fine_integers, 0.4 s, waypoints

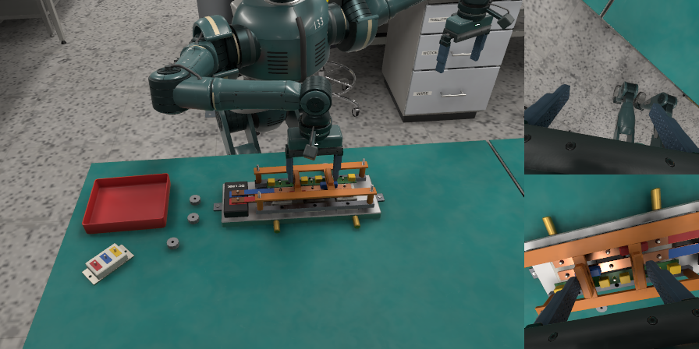R 477 -139 90, 0 0 -100, -36 -93 0, 91. L 360 340 198, 0 -1 -100, 8 -100 1, 110. Base. Camera 1143 -520 780, -69 27 -67, 40 92 -4
47746,-13882,9027,-30862,5667,-22,9115,35990,34033,19766,31302,1230,-44,11000,0,0,0

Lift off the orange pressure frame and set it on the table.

47749,-13886,9625,-30855,5668,-26,7516,35991,34032,19768,31303,1230,-44,11000,-4,-1,0
